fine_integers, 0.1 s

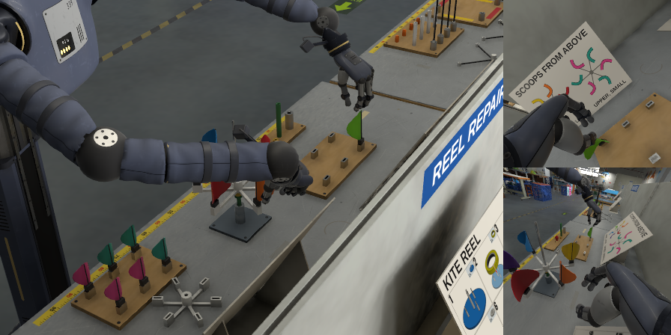R 574 -45 209, -40 15 -90, 34 94 0, 33, tips 15 23 124, 24 70 125, 6 70 125, -10 40 66, -21 39 59. L 639 439 171, 0 -1 -100, -93 37 0, 15, tips 15 -32 124, 24 -62 126, 7 -62 125, -10 -41 66, -22 -39 60. Base. Camera 983 -1290 1139, -29 78 -55, 95 31 -5
57371,-4463,20932,-4671,-26647,-1047,3271,1516,2269,12411,2382,7044,12514,602,7035,12486,-966,4042,6560,-2125,3918,5912,63918,43936,17080,17535,-25949,142,1545,1505,-3151,12397,2372,-6194,12569,663,-6197,12524,-966,-4052,6581,-2153,-3938,5956,0,0,0

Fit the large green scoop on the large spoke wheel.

57375,-4491,20930,-4667,-26642,-1049,3307,1526,2239,12417,2381,7062,12518,600,7051,12492,-969,4051,6550,-2108,3916,5901,64910,46892,14953,18715,-25248,56,1572,1514,-3120,12405,2372,-6213,12574,665,-6190,12526,-970,-4078,6507,-2141,-3946,5958,-1,1,-2
